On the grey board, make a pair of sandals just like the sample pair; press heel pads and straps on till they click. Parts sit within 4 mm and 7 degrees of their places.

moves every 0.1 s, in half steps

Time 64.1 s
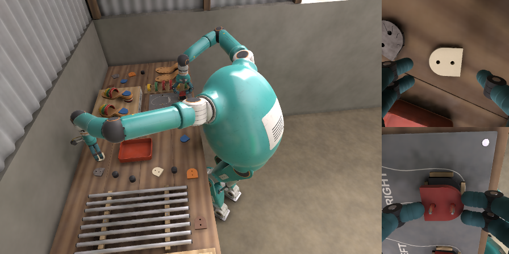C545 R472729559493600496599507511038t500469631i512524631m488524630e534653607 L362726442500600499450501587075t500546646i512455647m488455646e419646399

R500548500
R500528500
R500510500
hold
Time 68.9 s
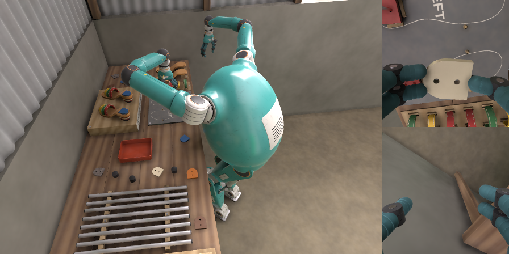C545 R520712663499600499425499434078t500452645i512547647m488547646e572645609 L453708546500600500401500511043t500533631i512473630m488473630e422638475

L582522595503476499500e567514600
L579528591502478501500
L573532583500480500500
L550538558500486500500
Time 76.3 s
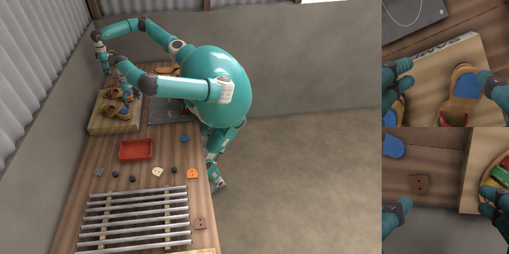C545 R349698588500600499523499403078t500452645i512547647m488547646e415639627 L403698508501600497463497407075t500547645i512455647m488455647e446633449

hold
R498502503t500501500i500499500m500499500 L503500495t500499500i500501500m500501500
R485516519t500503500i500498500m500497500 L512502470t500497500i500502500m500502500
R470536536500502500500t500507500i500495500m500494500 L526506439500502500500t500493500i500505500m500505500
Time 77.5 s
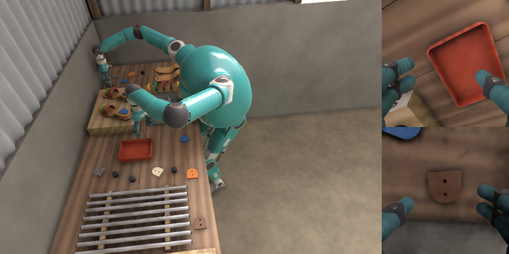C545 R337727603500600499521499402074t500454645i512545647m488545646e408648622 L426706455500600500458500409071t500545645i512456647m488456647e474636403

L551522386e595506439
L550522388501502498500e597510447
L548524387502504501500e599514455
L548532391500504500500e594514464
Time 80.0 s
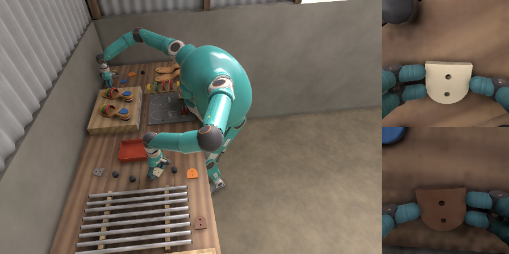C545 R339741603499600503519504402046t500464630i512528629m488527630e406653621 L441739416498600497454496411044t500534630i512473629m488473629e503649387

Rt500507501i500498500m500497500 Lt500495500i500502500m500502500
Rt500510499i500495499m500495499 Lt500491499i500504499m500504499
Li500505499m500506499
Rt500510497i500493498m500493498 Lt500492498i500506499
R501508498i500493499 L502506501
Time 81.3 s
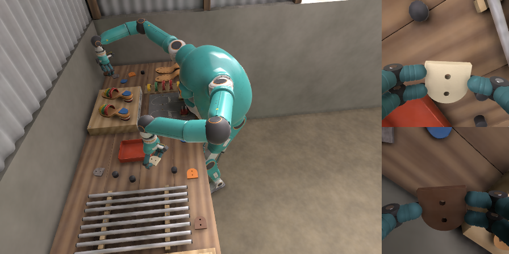C545 R343709599499600503578503437044t500466631i512528630m488527630e413642626 L441714415498600496454496411042t500532630i512473630m488473630e509640387

R519480483500404496500 L500476500
R520482481500404496500
R520482481499404497500 L500500500
R520480481499404497500
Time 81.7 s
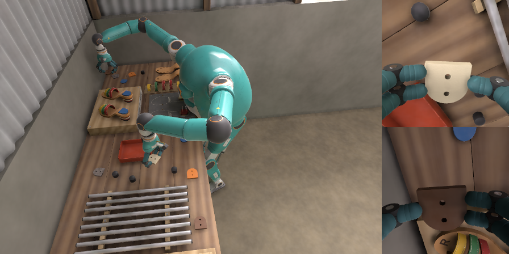C545 R347705595499600502600501505044t500466631i512528630m488527630e415641628 L441712415498600496454496411042t500532630i512473630m488473630e509639388

R519480483499406497500
R519482483499406497500
R519484483499406497500
R519486483501410498500
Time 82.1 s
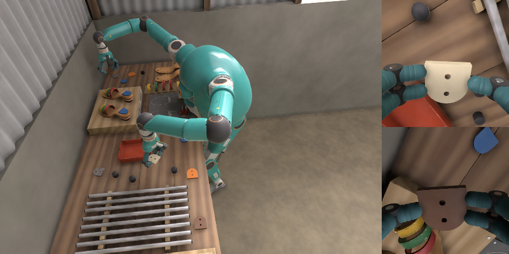C545 R352701592500600502573499569044t500466631i512528630m488527630e417640629 L441712415498600496454496411042t500532630i512473630m488473630e509639388

R517488482501414498500
R516490484499416497500
R516492484499418497500
R517494487499424497500
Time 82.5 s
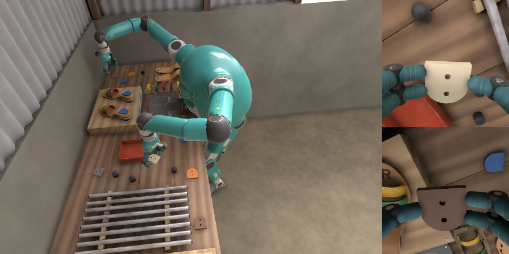C545 R355699588500600501518499598044t500466631i512528630m488527630e418639630 L441712415498600496454496411042t500532630i512473630m488473630e509639388

R513494489498438499500
R509496492498454499500
R505500496500476500500
R501500498500492500500
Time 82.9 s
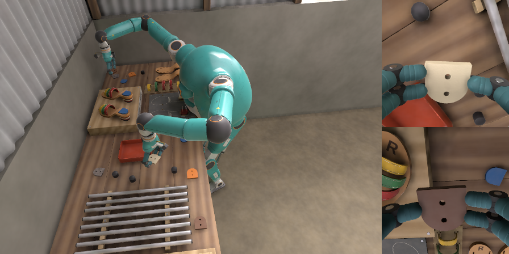C545 R357698587500600501490499599044t500466631i512528630m488527630e418639630 L441712415498600496454496411042t500532630i512473630m488473630e509639388

hold
hold
B499500500
B492500499
B478500498
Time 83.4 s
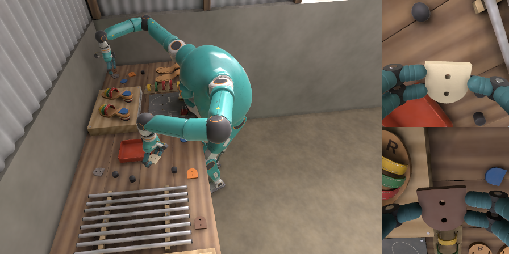C545 R357698587500600501490499599044t500466631i512528630m488527630e420639631 L441712416499600497454496411042t500532630i512473630m488473630e510639388

B463500497
B451500496
Rt500509497i500493497m500494499 B444499495
B443499495
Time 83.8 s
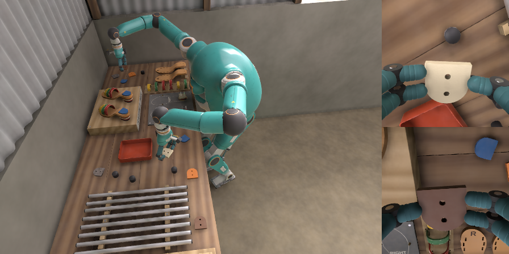C545 R376698598500600501491499600044t500466631i512528630m488528630e438639641 L458712425498600496453496412042t500532630i512473630m488473630e526639397

B446500495
B453500496
B464500497
B478500498
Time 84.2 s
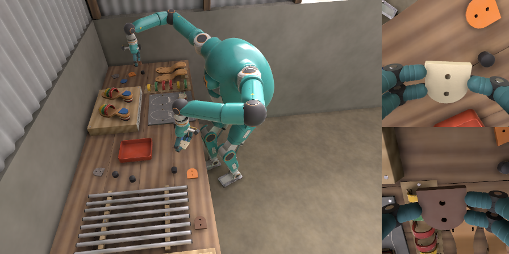C545 R397698609500600500492500600044t500466631i512528630m488527630e459639651 L476711436498600496452496412042t500532630i512473630m488473630e543639406

hold
hold
hold
hold
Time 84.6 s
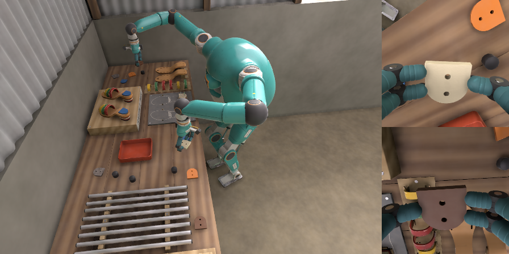C545 R397698609500600501492499600044t500466631i512528630m488527630e460639652 L476712436498600497452496413042t500532630i512473630m488473630e544639407

hold
hold
hold
L500502528501526498500
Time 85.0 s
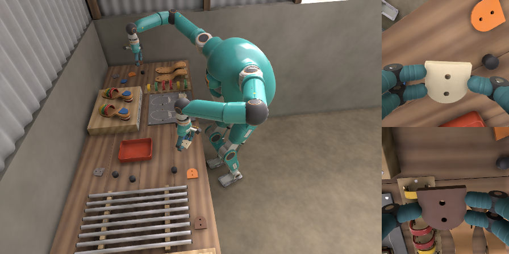C545 R397698610500600501492499600044t500466631i512528630m488527630e460639652 L477712436498600496452496413042t500532630i512473630m488473630e544639407

L504500562501552498500
L505500588499574497500
L505502604499588497500
L507504610502596497500e433498524
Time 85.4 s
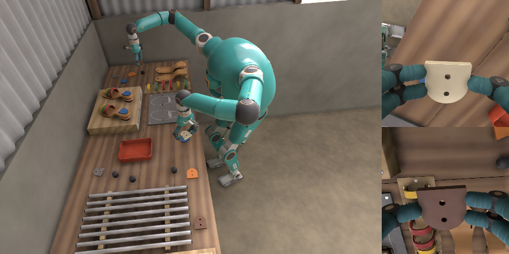C545 R398698610500600501492499600044t500466631i512528630m488527630e460639652 L478712454498600497414497448042t500532630i512473630m488473630e535640409

L506502611502598497500
L506502611502596497500
L506502611502596497500
L506502611502596497500e410504557
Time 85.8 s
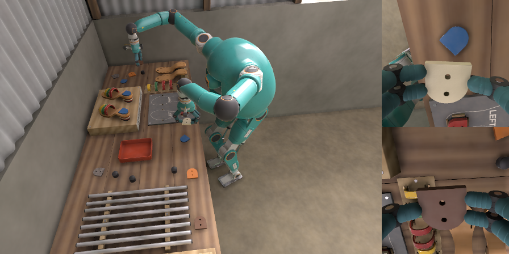C545 R398698610500600501492499600044t500466631i512528630m488527630e460639652 L479713479499600498402500520042t500532630i512473630m488473630e518640417

L507502610501596498500e413502563
L507502610501596498500e417508570
L506502611502596497500e419506583
L506510607504592498500e427510587
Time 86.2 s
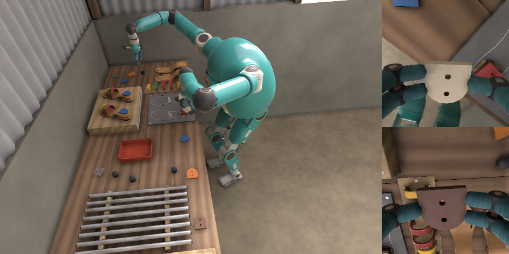C545 R398698610500600501493499600044t500466631i512528630m488527630e460638652 L481713503500600498441502580042t500532630i512473630m488473630e499641433

L506516602504588498500
L504522578503568499500
L503526552503546499500
L501518526502524501500
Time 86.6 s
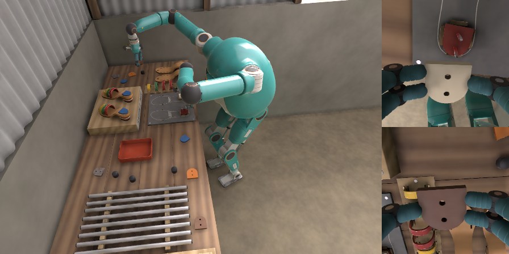C545 R398698610500600501492499600044t500466631i512528630m488527630e460639652 L482718521501600499489501599042t500532630i512473630m488473630e488646448

hold
hold
L501500498
L498502499
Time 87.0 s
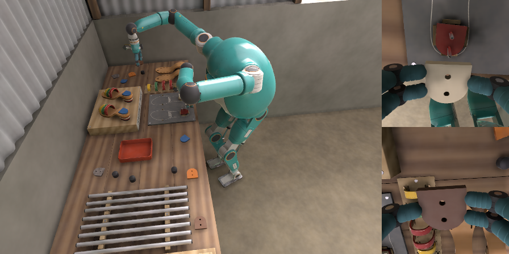C545 R398698610500600501492499600044t500466631i512528630m488527630e460639652 L482718522500600499492501600042t500532630i512473630m488473630e487646449

L479506500503502499500
L463510500505504498500
L462510499504504500500
L466510499504504500500
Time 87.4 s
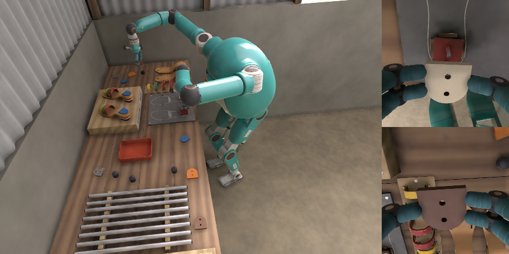C545 R398698610500600501492499600044t500466631i512528630m488527630e460639652 L476720522500600502494498600042t500532630i512473630m488473630e487649448

L479510500
L491512500502502501500
L497514501
L500516500
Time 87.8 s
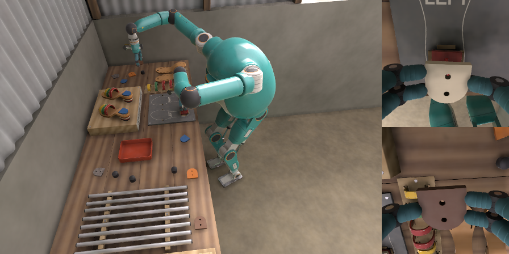C545 R398698610500600501492499600044t500466631i512528630m488527630e460639652 L473723522500600503496497600042t500532630i512473630m488473630e487651448

L502526501
L502538501
L500542500
L500538500
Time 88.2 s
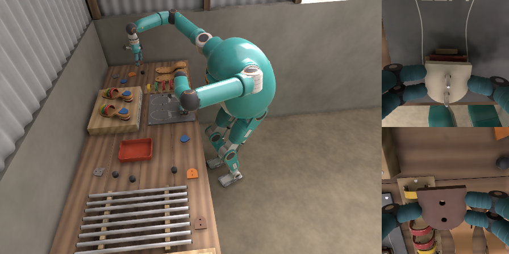C545 R398698610500600501492499600044t500466631i512528630m488527630e460639652 L473730522500600503496497600042t500532630i512473630m488473630e487656448

L500524500
hold
hold
hold
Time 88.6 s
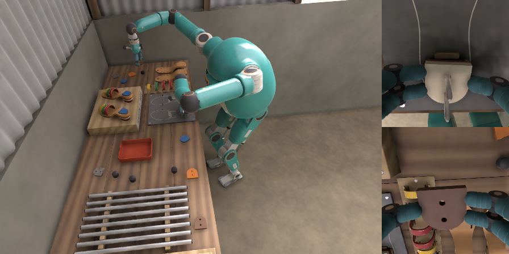C545 R398698610500600501492499600044t500466631i512528630m488527630e460638652 L473733522500600503496497600042t500532630i512473630m488473630e486657448

R517504470 Lt500496499i500503500m500503499
R536508440 L500498500t500500501i500501500m500501500
R551512414 Lt500501501i500499500m500499500
R560516398 L500492500t500503504i500497500m500497500
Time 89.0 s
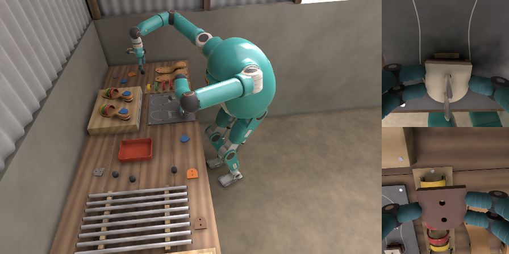C545 R406700596500600501492499600044t500466631i512528630m488528630e459639651 L473733522500600503496497600045t500534631i512472630m488472630e486657448

R566516392 L500466500t500503505i500496501m500496500e501472498
R570516393 L499440497500498500500t500506509i500489510m500489510e505456496
R577516397 L501422482500486500500t500513511i500483516m500483516e515448481
R581516399 L503420463499470497500t500513509m500485514
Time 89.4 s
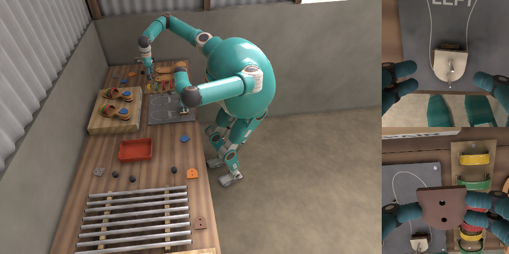C545 R423704572500600501492499600044t500466631i512528630m488528630e451642644 L473719519500600503489497599069t500544642i512457642m488458642e488649446

R582516404e453516446 L506446432499444497500t500508505i500491507
R584516405i500494499m500493498e448516434 L510476405499422497500t500503502m500497503
R589516408e448516425 L513494392499412497500
R592516412e450516414 L513498392498410496500m500499500
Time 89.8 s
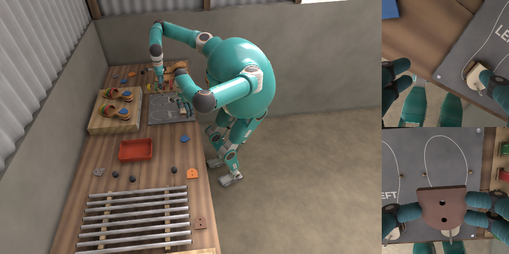C545 R442707552500600501492499600044t500466631i512528630m488527630e440646629 L475714499500600503435497576081t500549646i512452646m488452647e500643430

R594516415e452518402 L513500392498410496500
R595516418e459518387 L512500394499410497500
R600518421e466518377 L512502394499410497500
R603518425e477518370 L511500391498410496500
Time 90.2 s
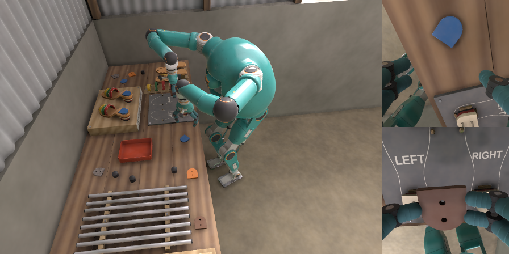C545 R464711534500600502492498600044t500466631i512528630m488527630e430649605 L478714475500600503402499518081t500549646i512452646m488452646e520642415

R600522430e489518370 L511500391498410496500
R591528437 L512500394497410498500
R564536456 L512500394497412498500
R536538477 L511500391497412498500
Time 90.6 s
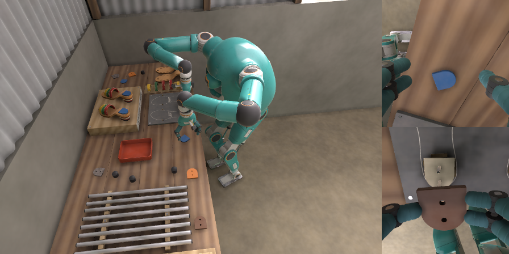C545 R481718523499600502492498600044t500466631i512528630m488527630e430654579 L481714451500600502412501452081t500549646i512452646m488452646e538640408

R514526492 L511500391497410498500
L512500394498410499500
R500502500 L510502393498412499500
L511510396498414499500
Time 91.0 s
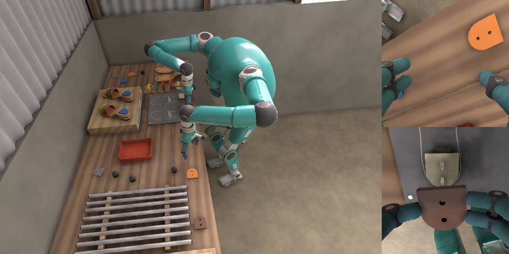C545 R482720522500600501492499600044t500466631i512528630m488527630e430657576 L483714427500600502462502407081t500549646i512452646m488452646e552640405

L509530406497422498500e524504498
L509550420497432498500e513506498
L507552444498454499500
L504544468500474500500
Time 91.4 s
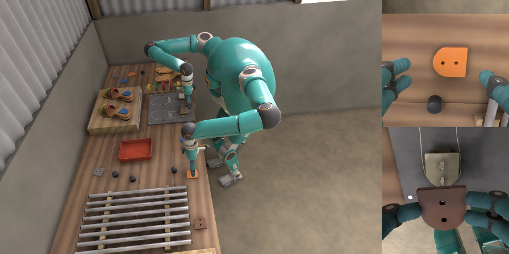C545 R482720522500600501492499600044t500466631i512528630m488527630e430657576 L485724412500600502505501400081t500549646i512452646m488452646e556642405

L501526487499488502500
hold
L500500500
hold
R497500501
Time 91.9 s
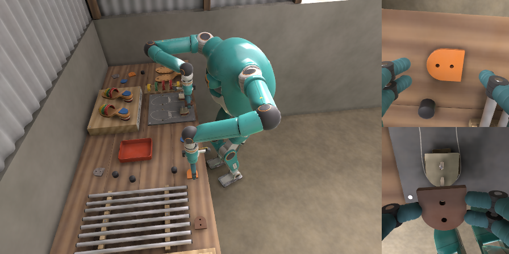C545 R482720522500600501492499600044t500466631i512528630m488527630e430657576 L485726411500600501509501400081t500549646i512452646m488452646e556643405

R482502499498502499500
R469504498496506500500
R464506498494508499500
R469508498496506500500
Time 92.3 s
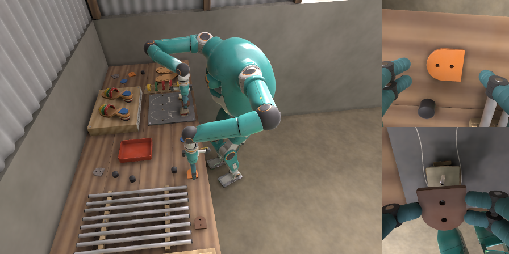C545 R476721522500600498496502600044t500466631i512528630m488527630e429658582 L485726411500600501508501400081t500549646i512452646m488452646e556643405

R482510499497504501500
R493512501
R497514501
R500516500
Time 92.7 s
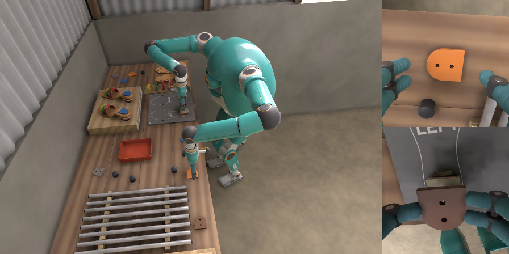C545 R474723522500600497498503600044t500466631i512528630m488527630e429660584 L485726411500600501508501400081t500549646i512452646m488452646e556643405

R501522498
R500530500
R500532500
R500530500e500514500
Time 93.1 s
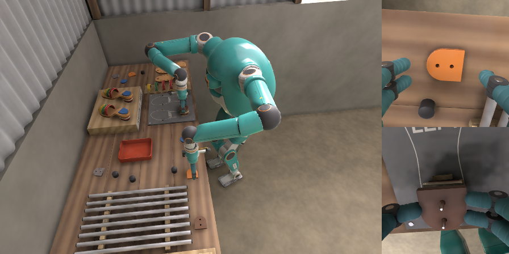C545 R474729522500600497498503600044t500466631i512528630m488527630e429664584 L485726411500600501508501400081t500549646i512452646m488452646e556643405

R500518500e500506500
R500506500t500509498i500493497
hold
hold
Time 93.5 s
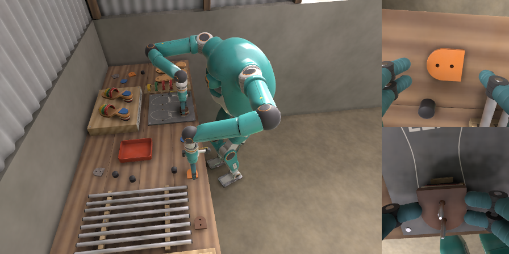C545 R474732522500600497498503600044t500466631i512528630m488527630e429665584 L485726411500600501508501400081t500549646i512452646m488452646e556643405

Rt500504499i500497499m500497499 L496516500497500498500t500495499i500506499m500506499
R500498500t500500499i500500501m500500501 L494534499492500498500
R500496500t500499502i500502501m500502500 L494546499494500499500i500506497m500506497
R500492500t500498503i500503500m500503500 L496548500496500500500t500498498i500506493m500506493
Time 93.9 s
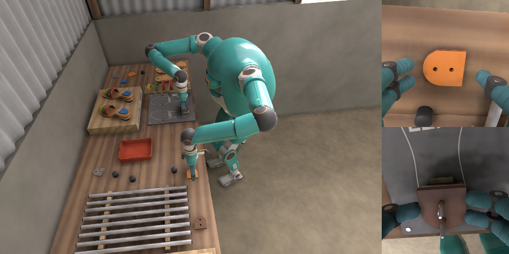C545 R474731522500600497498503600047t500465631i512529631m488528631e429664584 L484732411501600497508497400071t500545645i512457645m488457645e552646405

R500472500t500497506i500504501m500504500 L498540499t500496495i500505493m500505493
R500450500t500494508i500510510m500510510 L498528499t500495493i500504493m500504493
R500436500t500487511i500517516m500518516 L500522500t500494493i500504493m500505493
R498430499i500515513 L503522499t500494494i500505493m500506493
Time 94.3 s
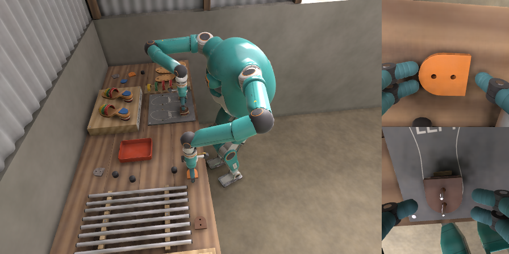C545 R474722522500600497498503600065t500457641i512540640m488540640e429658584 L483737411500600496509496400062t500543638i512464636m488463636e550648404

R498440499 L503520499t500494496i500506495m500506495
R498456499 L502518504t500494497i500505497m500505497
R498476499 Lt500493497i500505499m500504499
Lt500492496m500505499
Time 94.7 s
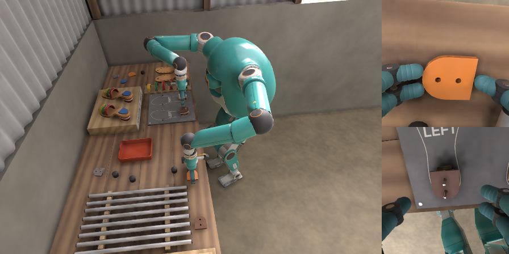C545 R474712522500600497498503600081t500450646i512548646m488548646e429652585 L483739410500600494509494401052t500539632i512470631m488470630e550648404

Lt500494499i500502500m500502500
Lt500494502
Lt500491502i500503500m500503500
Lt500488501i500506499m500506499
